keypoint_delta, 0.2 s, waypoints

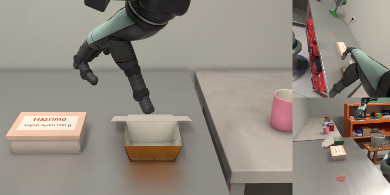R -51 224 467, -1 100 1, -72 -1 69, 96, tips 16 -27 116, 23 80 105, 4 149 106, -18 145 98, -40 123 85. Camera 497, 0 44 90, 100 0 0

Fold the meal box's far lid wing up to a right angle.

R496515566499502505498498504t500500500i500500500m500500500r500499500l500500500
